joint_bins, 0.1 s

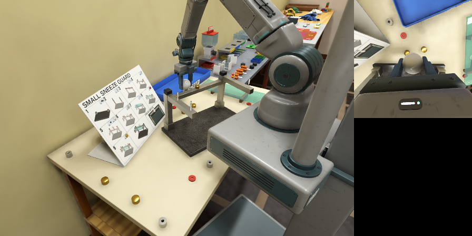R joints -7 46 -16 101 21 34 -24, 581 -48 145, 1 0 -100, 3 -100 0, 50. Torso joints 607. Base. Camera -186 611 630, 65 -51 -56, -63 -78 -2

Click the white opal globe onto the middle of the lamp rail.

123 116 125 139 125 129 131 93 128 128 128 128
